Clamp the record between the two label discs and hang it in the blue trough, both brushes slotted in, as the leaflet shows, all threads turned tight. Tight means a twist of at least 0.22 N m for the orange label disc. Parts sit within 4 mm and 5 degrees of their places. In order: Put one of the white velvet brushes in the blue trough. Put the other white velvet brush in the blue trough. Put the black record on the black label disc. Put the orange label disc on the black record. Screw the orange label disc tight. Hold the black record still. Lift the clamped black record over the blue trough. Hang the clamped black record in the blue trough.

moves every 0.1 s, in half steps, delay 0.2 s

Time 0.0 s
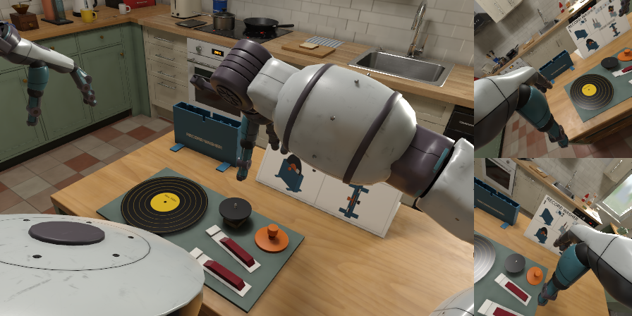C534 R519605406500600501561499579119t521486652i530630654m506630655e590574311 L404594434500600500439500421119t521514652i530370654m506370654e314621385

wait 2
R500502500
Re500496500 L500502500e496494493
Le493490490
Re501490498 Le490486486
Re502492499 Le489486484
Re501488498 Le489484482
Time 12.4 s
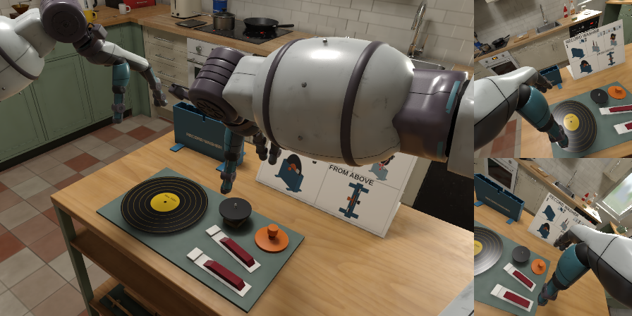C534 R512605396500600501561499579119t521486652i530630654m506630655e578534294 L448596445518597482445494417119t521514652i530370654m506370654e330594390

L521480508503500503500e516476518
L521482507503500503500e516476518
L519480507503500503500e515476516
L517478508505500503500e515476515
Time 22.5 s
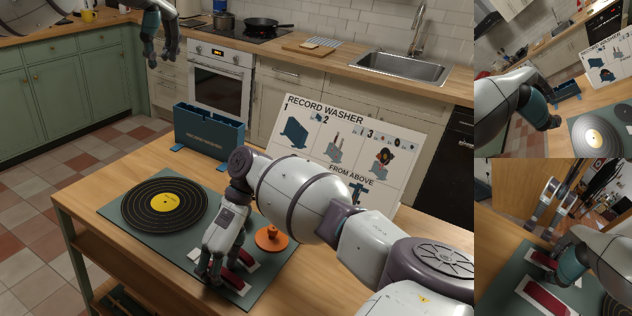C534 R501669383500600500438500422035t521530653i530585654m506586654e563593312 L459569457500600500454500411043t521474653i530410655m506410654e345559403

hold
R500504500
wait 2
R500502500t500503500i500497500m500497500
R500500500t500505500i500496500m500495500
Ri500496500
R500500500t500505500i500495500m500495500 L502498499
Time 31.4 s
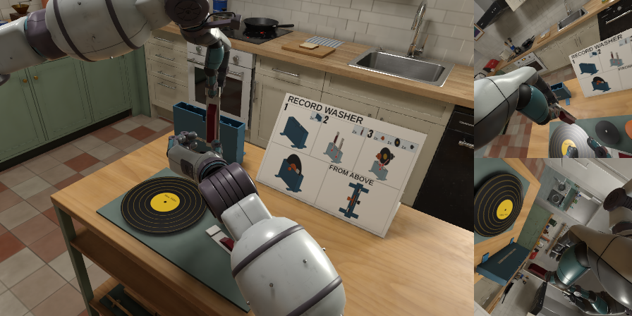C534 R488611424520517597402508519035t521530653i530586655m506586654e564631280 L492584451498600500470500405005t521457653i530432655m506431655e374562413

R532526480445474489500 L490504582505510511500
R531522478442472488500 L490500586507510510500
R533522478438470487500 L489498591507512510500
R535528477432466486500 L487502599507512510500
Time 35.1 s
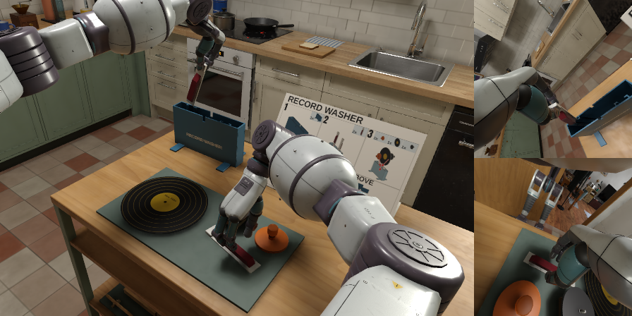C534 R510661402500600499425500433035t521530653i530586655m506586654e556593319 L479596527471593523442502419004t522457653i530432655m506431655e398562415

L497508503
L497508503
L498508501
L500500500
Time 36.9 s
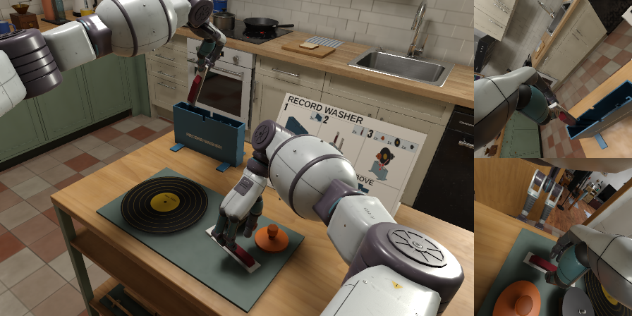C534 R510661402500600499425500433035t521530653i530586655m506586654e556593319 L481598528472593523442503419004t522457653i530432655m506431655e400563415

L460492526480500473500
L450494535478500469500
L450500535478498469500
L458508527483498476500
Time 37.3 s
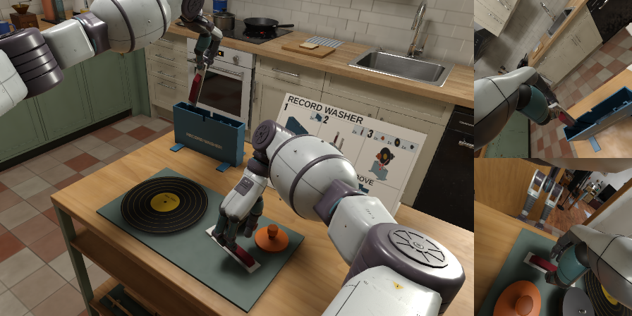C534 R510661402500600500425500433035t521530653i530586655m506586654e556593319 L476596531486598513442502419004t522457653i530432655m506431655e400562415

L470510517489498484500
L484508509496498493500
hold
hold
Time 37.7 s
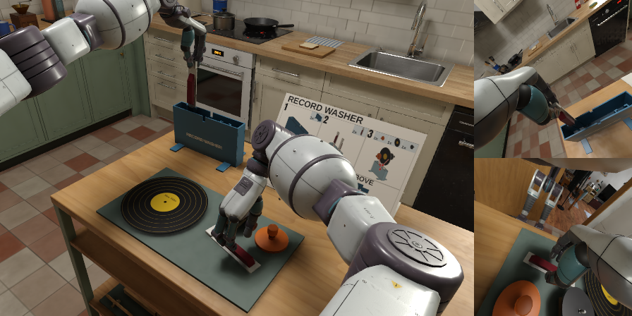C534 R510661402500600499425500433035t521530653i530586655m506586654e556593319 L469597535501600502443502418004t522457653i530432655m506431655e401562415

hold
hold
L499524498
L499550498
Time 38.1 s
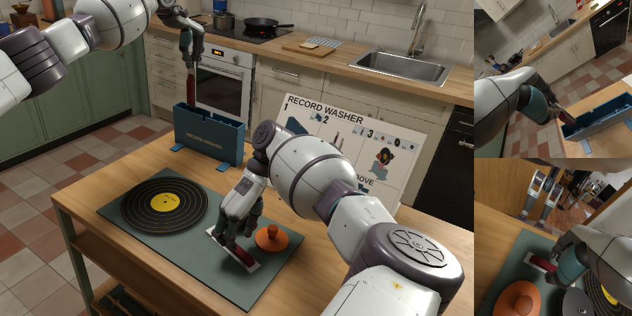C534 R510661402500600499425500433035t521530653i530586655m506586654e556593319 L469598536501600502444502417004t522457653i530432655m506431655e401562415

L498574499
L498576501e487534499
L498580501e491532498
L500578500499498498500e495534497
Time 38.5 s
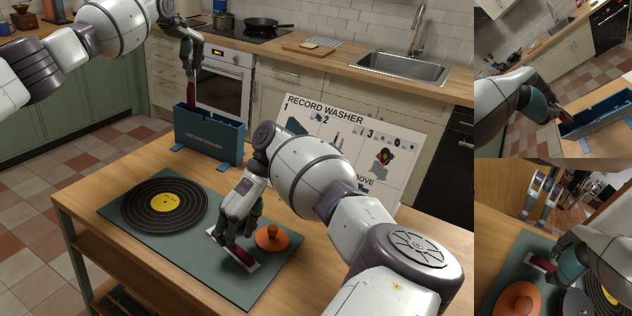C534 R510661402500600499425500433035t521530653i530586655m506586654e556593318 L469608535501600502444502417004t522457653i530432655m506431655e399569415

L499574498
L499562498
L502544499
L502534499
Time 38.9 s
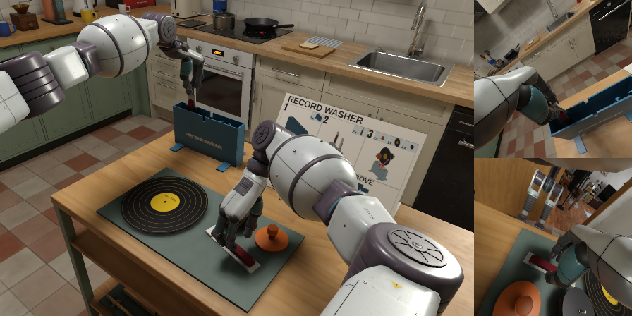C534 R510661402500600499425500433035t521530653i530586655m506586654e556593319 L468624535502600501445502417004t522457653i530432655m506431655e398576414

L502526499
L501524498
L502514499
hold
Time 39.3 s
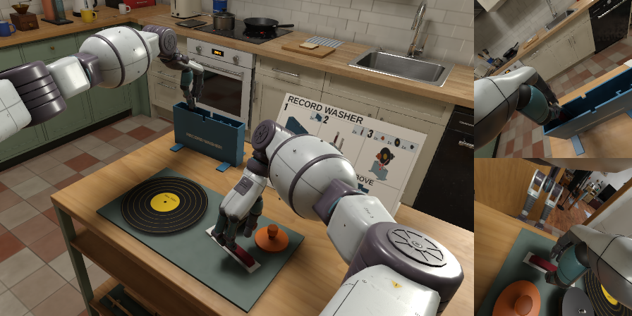C534 R510661402500600499425500433035t521530653i530586655m506586654e556593319 L468631535502600502445502417004t522457653i530432655m506431655e399579414

hold
hold
R500502500
R498506501
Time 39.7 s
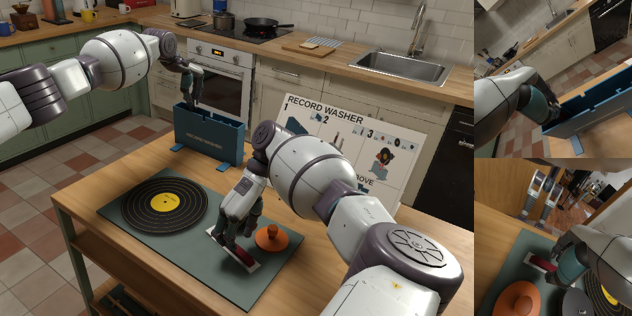C534 R510661402500600499425500433035t521530653i530586655m506586654e556593319 L468632535502600502445502417004t522457653i530432655m506431655e399579414

R498510499
R496512499500498500500
R496512499
R496510501
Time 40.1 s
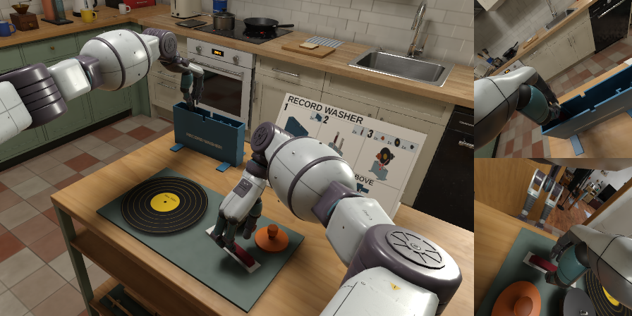C534 R510663401500600499426500433035t521530653i530586655m506586654e555594318 L468632535502600502445502417004t522457653i530432655m506431655e399579414

R498510501
R498510499
R498512499
R500512500
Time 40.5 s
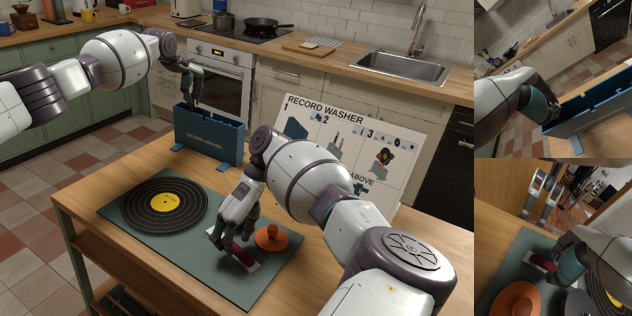C534 R509665401500600499426500433035t521530653i530586655m506586654e555596319 L468632535502600502445502417004t522457653i530432655m506431655e399579414

R500512500500498500500
R500512500
R500512500
R500512500
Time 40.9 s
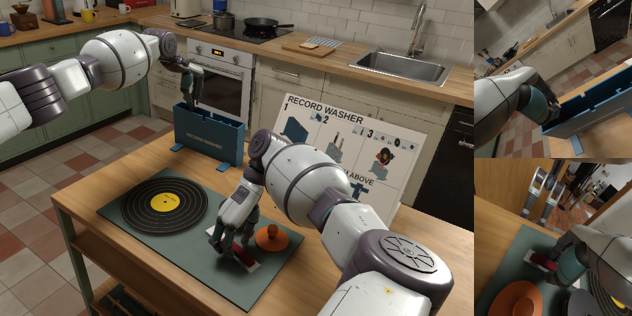C534 R509667401500600499427500432035t521530653i530586655m506586654e554597319 L468632535502600502445502417004t522457653i530432655m506431655e399579414

R500512500
R501512502
R500500500 L500500500
Lt502484495m500506497
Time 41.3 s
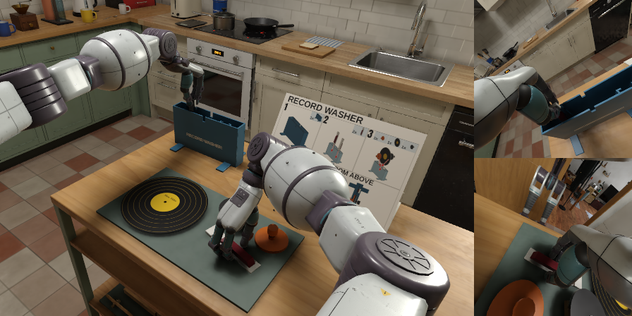C534 R509669401500600499427500432035t521531653i530586655m506586654e553598319 L468632535502600502445502417004t522457653i530432655m506431655e399579414

R502500501
hold
hold
hold
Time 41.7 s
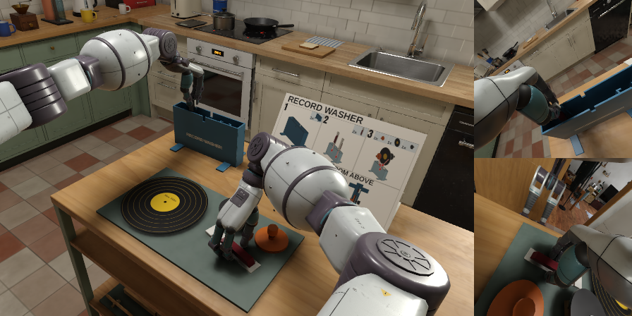C534 R509669401500600499427500432035t521531653i530586655m506586654e553598319 L468632535502600502444502417004t522457653i530432655m506432654e399579414

R500502500
R500504500
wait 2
R500502500t500502500i500496500m500497500 Lt501492498i500507498m500503499
Rt500504500i500494500m500495500 Lt500501500i500501500m500501500
Li500499500m500499500
Rt500503500i500493499m500495500 L500498500
Rt500503500i500493499m500495500 L500476500t500500499i500499500m500499500
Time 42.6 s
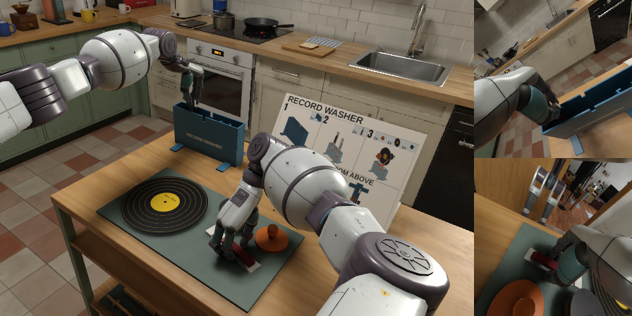C534 R509669401500600499427500432027t522534653i530582655m506581654e553598319 L469632535502600502444502417007t522459653i530431655m506431655e399579414

R502500499t500503500i500494500m499500500 L501450498t500501500i500499500m500499500
Rt500504500i500501500 L506424484500506500500t500505500i500495500m500495500
Rt500504500m500502500 L510418462500514500500t500509500i500489499m500490499
Rt500504499i500496499m500498500 L517426429500524500500t500511500i500487499m500488499
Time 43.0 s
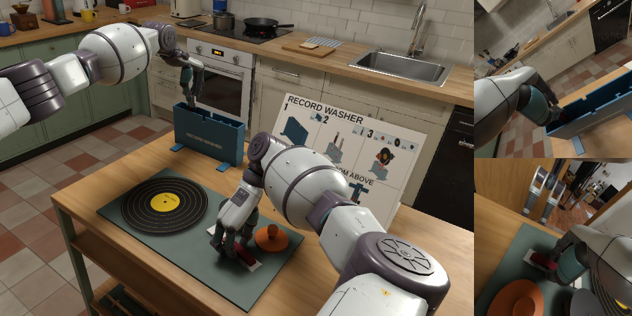C534 R509669401500600499427500432022t522536653i530576655m505580654e554598319 L469623534502600502443502418011t521460653i530429655m506428655e396576414

R498502501t501511497i500489498m501494499 L522440402498534501500t500511500i500487500m500487500e415496495
R498502501t502519493i500484495m500492497 L524454387498540501500t500510500i500489500m500489500
R500498500t502522493i500485495m500493497 L527456384498542501500t500505500
R502480501t502523493i499485495m500492497 L529456385496542501500m500497500
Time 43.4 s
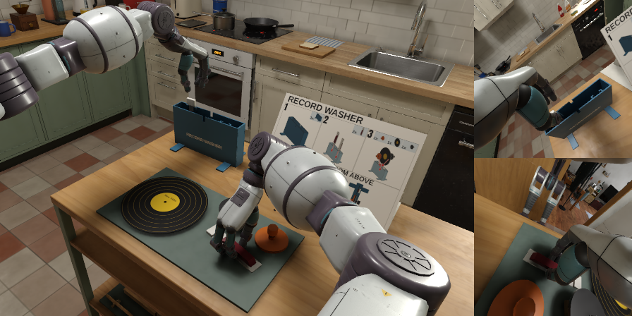C534 R509669401500600499427500432018t522537653i530574654m506578654e554598319 L473609516501600503427503432040t521474653i530413655m506413654e380575413

R501456502502500501500t502522493 L529456385496542501500t500499500
R500432500506500507500e524470489 L529454383496542499500
R501422496510500512500e533472478 L528454381496540499500
R502424493519498522500e547486459 L528454382494540500500
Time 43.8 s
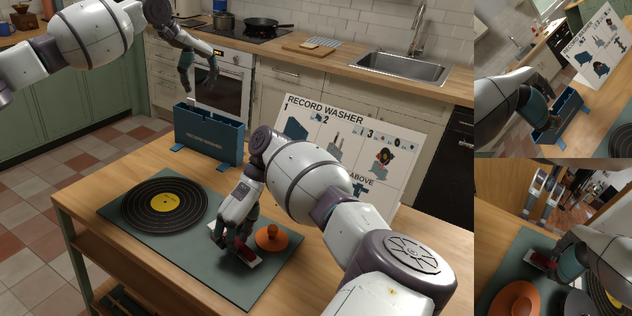C534 R509661401498600501427500432017t522538653i529575655m506578655e556595318 L479600493501600503410502456044t521475653i530410654m506410654e370575412

R502436491528496533500e552508443 L529456383496542501500
R504444491535494542500e557526429 L531458383496542501500
R504438493541494547500e552536422 L531456383496542501500
R504436491547494553500e547552418 L529456383496542501500
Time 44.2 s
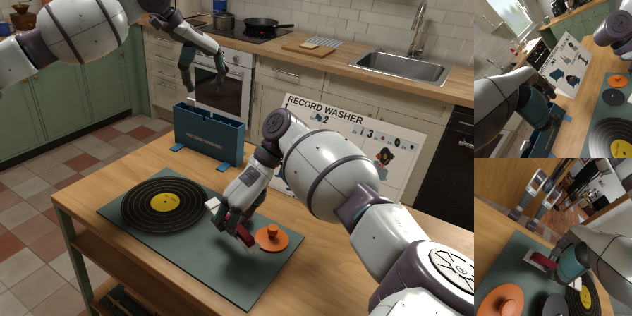C534 R508646401478596519429498430017t522538653i529575655m506578655e566595307 L485590468502600502402502483044t521475653i530410654m506410654e367574411

R502430491550494558500e536562417 L529452385496542501500
R502430491550494558500e521568423 L531452383496542501500
R500432492550492558500e506572434 L531456383496542501500
R498438494547494553500e495572447 L529456385496540501500
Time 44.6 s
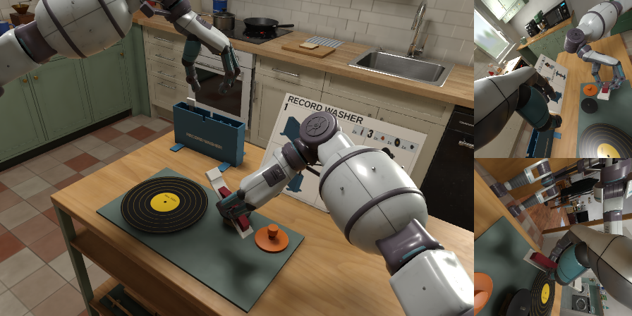C534 R507631400445570546433496426017t522538653i529575655m506578655e574606291 L490581444501600502401501512044t521475653i530410654m506410654e369572412

R497446497544494550500e485568463 L529456385497540503500
R498454499538494543500 L529454385497542503500
R498460501534496538500e465566485 L529454385496542501500e550482508
R496468499528496531500t501521494e453572495 L527462392496538501500
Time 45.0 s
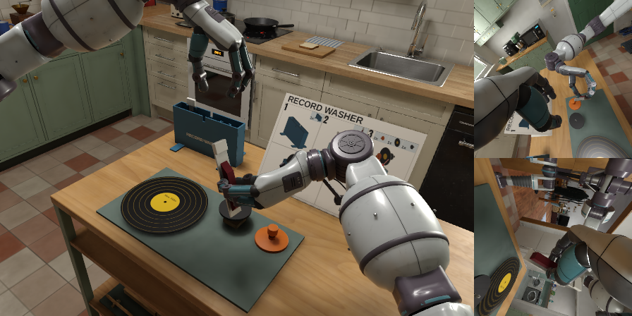C534 R506617399425531559438498422017t522538653i529575655m506578655e572619283 L496571421500600501408500540044t521475653i530410654m506410654e377570413

R496474499524498526500e449568502 L523474406498532501500
R496478501519498522500e456552505 L514502442498522501500
R496484501513498515500e464538506 L507528473
R496494501507498508500 L501530496
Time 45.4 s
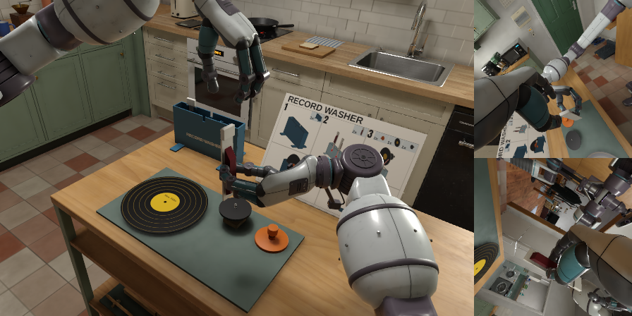C534 R505610399420506560440500420017t522538653i529575655m506578655e563631282 L501566402500600501420499559044t521475653i530410654m506410654e385568414

R497498503503500503500
L500500500
hold
hold
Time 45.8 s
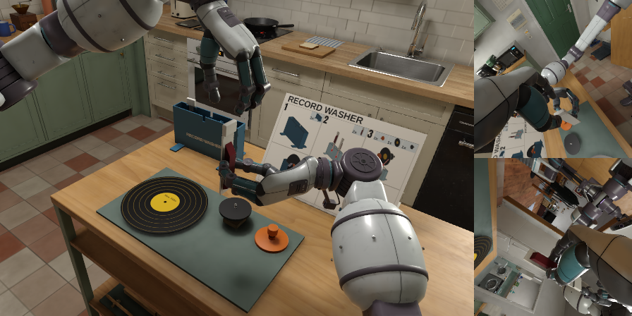C534 R505608400420501560440500420017t522538653i529575655m506578655e560634283 L501570402500600500420500560044t521475653i530410654m506410654e385570414

hold
L501514504498506501500t500499500i500501500m500501500
L502528508496512501500t500496500i500504500m500504500
L504536507496512501500m500504500
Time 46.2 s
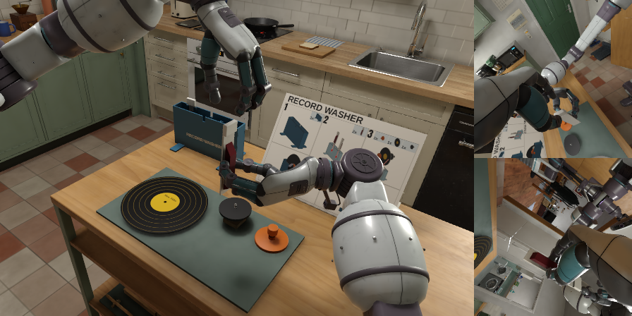C534 R505608399420501560440500420017t522538653i529575655m506578655e560634283 L501571401500600500421500561044t521474653i530410654m506410654e385570414

L504536505496508501500t500496500i500504500m500504500
L502536501t500497500i500504500m500504500
L500536500501502502500t500497500i500504500m500504500
L498532499500502500500t500497500i500504500m500504500
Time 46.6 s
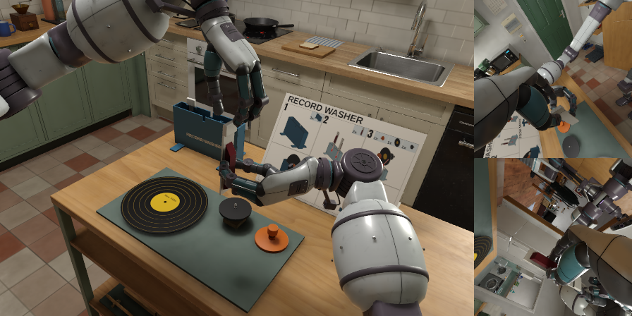C534 R505609399420501560440500420017t522538653i529575655m506578655e560634283 L502578403499600497425501566034t522470653i530415654m506415654e386575414

L499528498t500497500i500504500m500504500
L500516500500500500500t500497500i500504500m500504500
Lt500497500i500504500m500504500
Lt500497500i500504500m500504500
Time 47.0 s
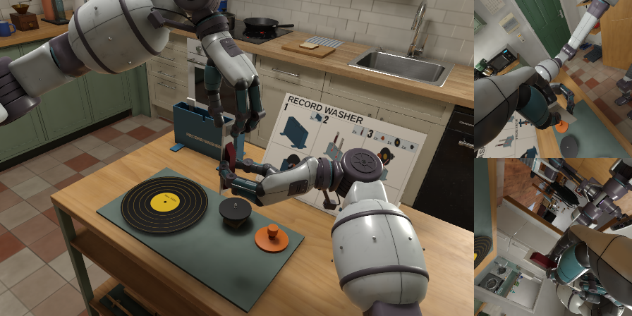C534 R505609399420501560440500420017t522538653i529575655m506578655e560634283 L501584402499600497425501567026t522467653i530420654m506420654e385578413

Rt500520493 Lt499497500i500504500m500504500
Lt499496500i500504500m500504500
Lt500496500i500505500m500505500
Lt500496500i500505500m500505500
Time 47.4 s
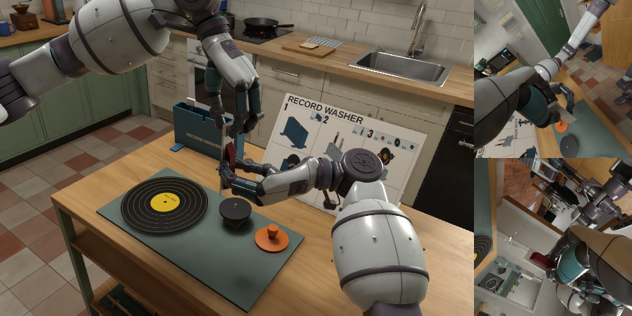C534 R505609399420501560440500420017t521538653i529575655m506578655e560634283 L501584402499600497425501567017t521463653i530425655m506425654e385577413

Lt500496500i500505500m500505500
Lt500496500i500499500m500505500
Lt500496500i500498500m500505500
Lt500498499i500503499m500501499
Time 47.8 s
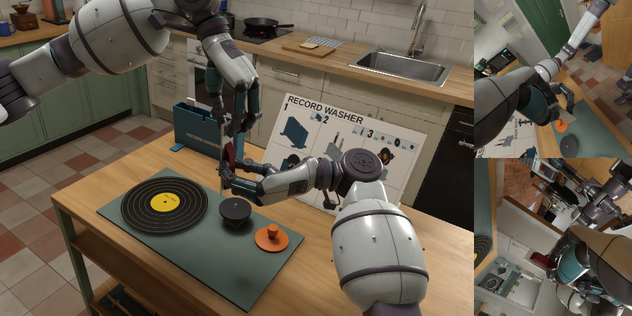C534 R505609399420501560440500420017t521538653i529574655m506578655e560634283 L501584402499600497425501567008t521459653i530429655m506431655e385577413

Lt501491497i500509498m500503498
Lt501485495i499512496m501505497
Lt502484495i499511496m501506497
Lt502484495i499511496
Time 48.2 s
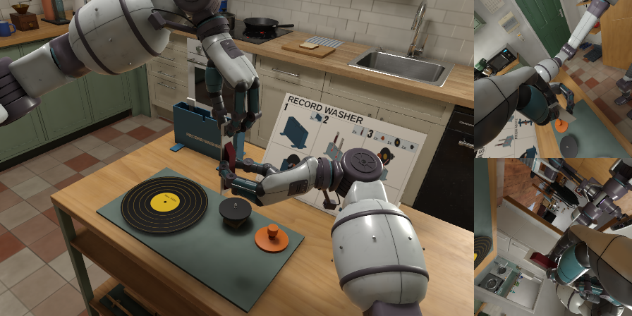C534 R505609399420501560440500420017t521538653i529574655m506578655e560634283 L501584402499600497425501567005t521457653i530431654m506431654e385577413

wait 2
Rt500510497i500492497m500496498
Rt500501500i500499500m500499500
Rt500499500i500501500m500501500
Ri500501500
Rt500500499i500501500m500502500
Rt500499500i500501500m500502500
Rt500495500i500505500m500505500
Rt500492501i500510500m500507500
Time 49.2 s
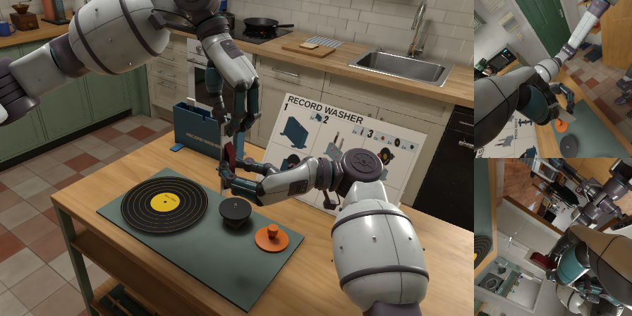C534 R505609399420501560440500420022t521536653i529577655m506579655e560634283 L501584402499600497425501567005t521457653i529431654m506432654e385577413

Ri501508500m500505500
Rt500498500
hold
hold
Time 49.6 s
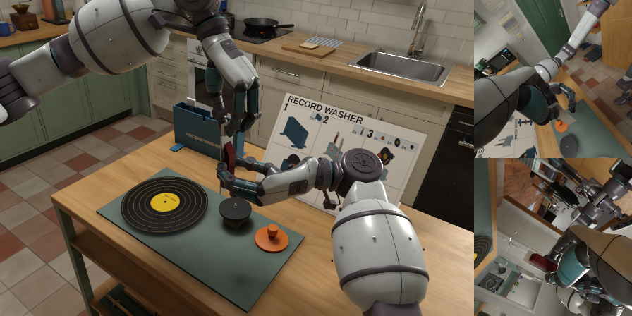C534 R505609399420501560440500420035t521530653i530586655m506586655e560634283 L501584402499600497425501567005t521457653i529431654m506432654e385577413

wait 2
R512500490
R531500477
R553502460496502499500 L500500500
R567506450491504496500e536492446
R561516453479510492500e545484439 L501500510498496501500
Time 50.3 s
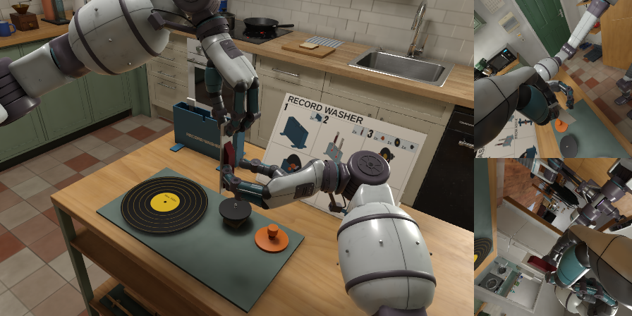C534 R510609395420502560439499420035t521530653i530586655m506586655e563634279 L501584403499600497425501567005t521457653i529431654m506432654e385577413

R537526470465518485500e542480444 L498500530498488501500
R513538486453524480500e539476453 L493502554496478499500
R503546495443528477500e541466461 L489500576493468498500
R505546494437534477500e545456460 L486500596489460499500
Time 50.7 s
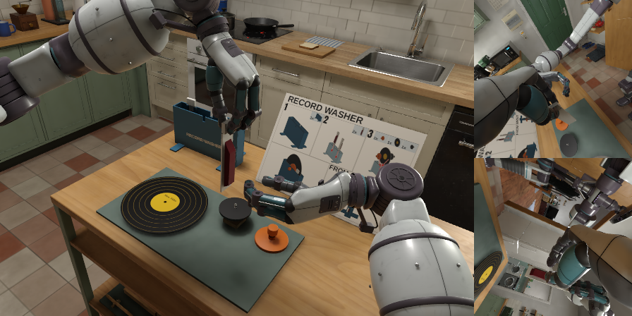C534 R520615388429523567430488430035t521530653i530586655m506586655e571631267 L501584408499600496420502560005t521457653i529431654m506432654e383577413

R511546488431544478500 L486502610489454499500
R520542484430552481500 L485502621489450499500e470492496
R525540480432556482500 L486502625489448497500e474490497
R527532480436560487500 L485502627489446497500e483490499
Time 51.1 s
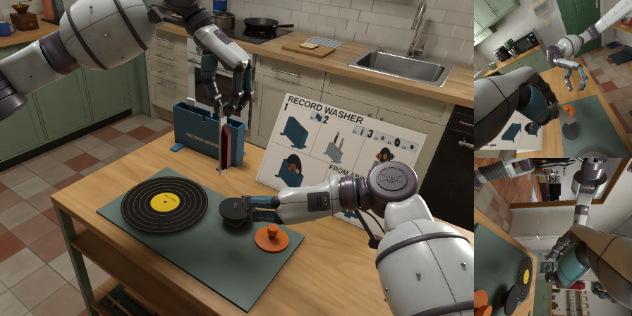C534 R523626387456564563410474464035t521530653i530586655m506586655e581621259 L498584430502599487406506532005t521457653i529431654m506432654e377577413

R531524477439566491500 L483502630489446499500e489492499
R533520476444572493500 L483504630489446499500e496490501
R535514475449574496500 L485502627489446499500
R536508475454576499500 L484500625491446498500
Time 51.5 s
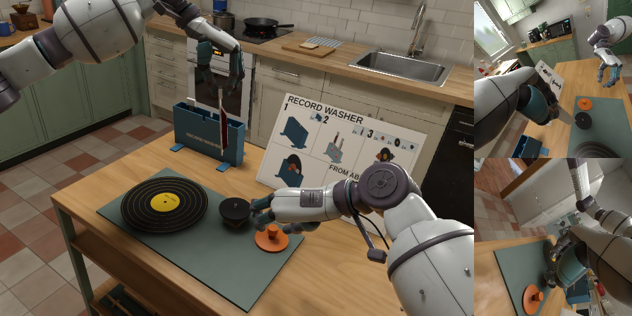C534 R530633381487590541405477519035t521530653i530586655m506586655e589608251 L495585456509597479401508494004t521457653i529431654m506432654e376575413

R538500474461578501500 L486500623491448498500
R538494474468580503500 L486504623491448498500
R538490474474582503500 L486504625491446498500
R539488476478582504500 L486502623491446498500e531474506
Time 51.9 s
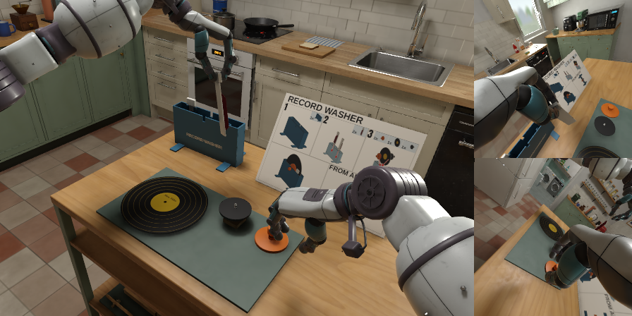C534 R539634375502599515431490572035t521530653i530586655m506586655e593599244 L492585481519595475410507458004t521457653i529431654m506432654e380572413

R539484478485578504500 L485500621492448500500
R536480481491570505500 L487500612492452500500
R532482482495562504500 L489508597494458500500
R529484485499552502500 L493516571496468499500
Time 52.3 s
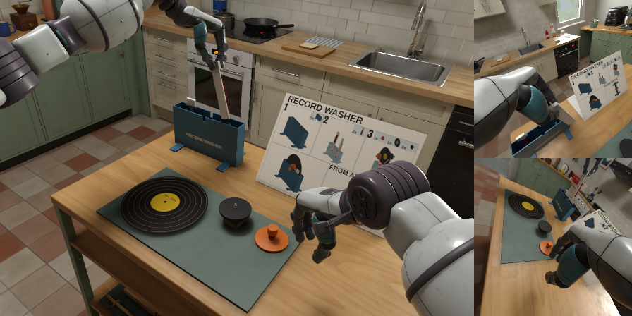C534 R547631370502600502480499598035t521530653i530586655m506586655e595595239 L489586506528593475430502428004t521457653i529431654m506432654e390567415

R523486487499544502500 L497532538500482500500
R518488489498536501500 L499536513502492501500
R512490492498526501500
R507494496500516500500 L500504500
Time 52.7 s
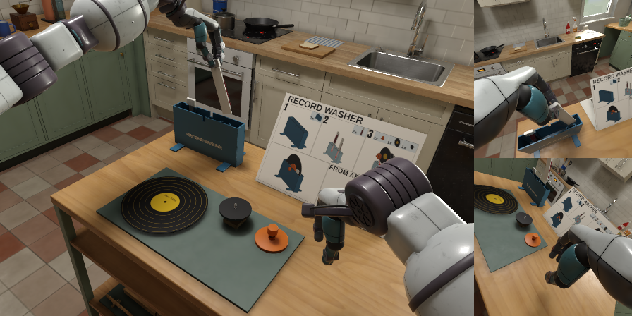C534 R552628367500600501513500599035t521530653i530586655m506586655e595595237 L489591516532592477442500419004t521457653i529431654m506432654e395567415

R505498496500508500500
hold
hold
hold
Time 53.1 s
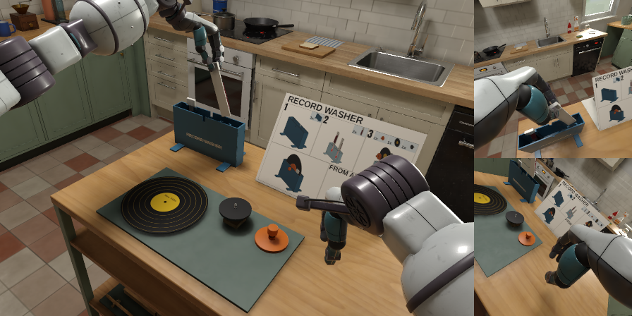C534 R553627366499600501521500598035t521530653i530586655m506586655e595595236 L488592516532592478442500418004t521457653i529431654m506432654e394567415

L500500500
hold
L500502500499500498500
L498506501499502496500
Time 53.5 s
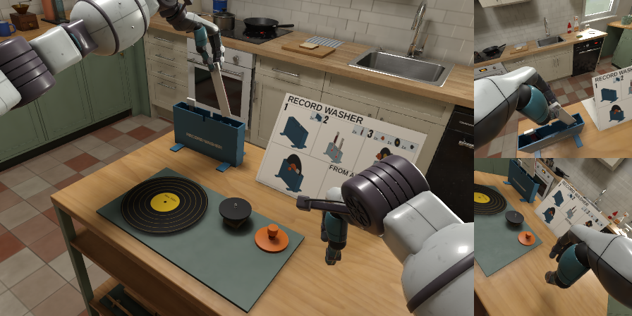C534 R553627366500600500521500598035t521530653i530586655m506586655e595595237 L489592516532592478442500418004t521457653i529431654m506432654e394567415

L496510501499502496500
L496510499499502496500
L498508499
L499510498499500498500
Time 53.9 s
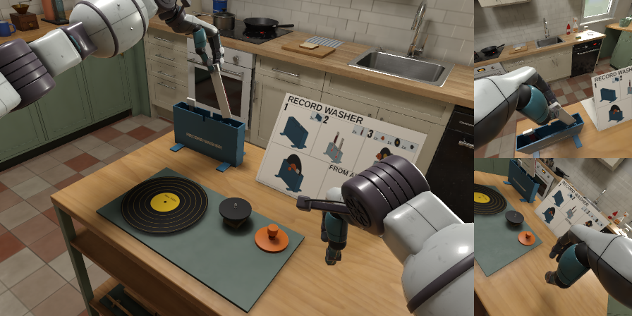C534 R553627366500600500521500598035t521530653i530586655m506586655e595595237 L488594516533591477441501419004t521457653i529431654m506432654e393569415

L501510498
R500500500 L503512497
L504510499
L504510499
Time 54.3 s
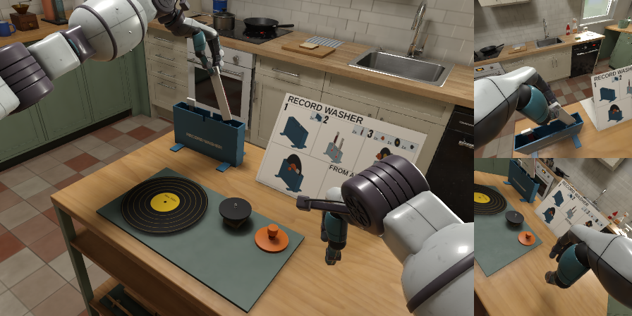C534 R553627366500600500521500598035t521530653i530586655m506586655e595595237 L488596515534591477441501419004t521457653i529431654m506432654e393571414

L503508497
L503508497
L501510498
L503510497
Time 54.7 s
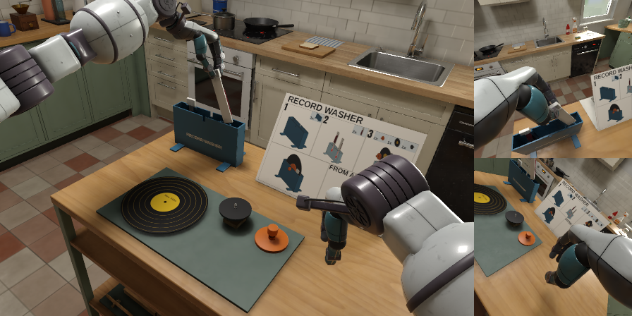C534 R553627366500600500521500598035t521530653i530586655m506586655e595595237 L489598515534591477441501419004t521457653i529431654m506432654e393572414

L500500500
hold
hold
hold
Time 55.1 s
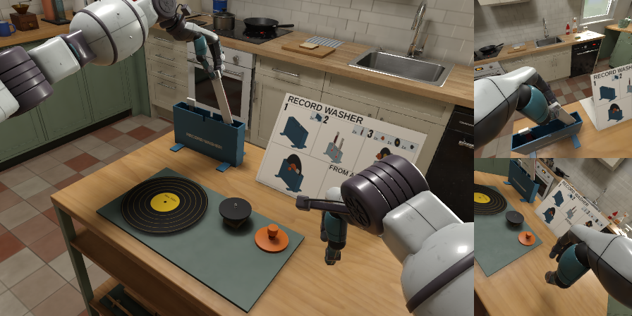C534 R553627366500600500521500598035t521530653i530586655m506586655e595595237 L489598515534591477441501419004t521457653i529431654m506432654e392572414

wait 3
L500496500
L500494500502502499500
L497494497
L492498494
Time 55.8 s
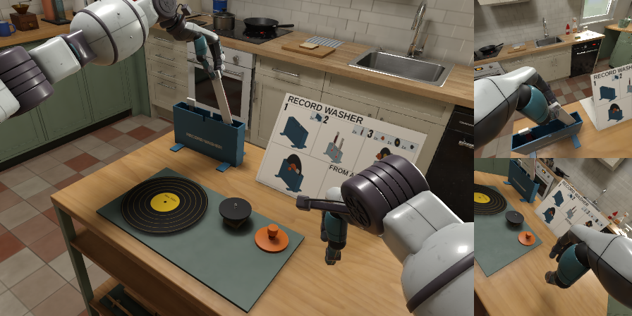C534 R553627366500600500521500598035t521530653i530586655m506586655e595595237 L489598515534591477441501419004t521457653i529431654m506432654e392572414

L484500496
L484500503
L490498503503500503500
L503496497507500510500
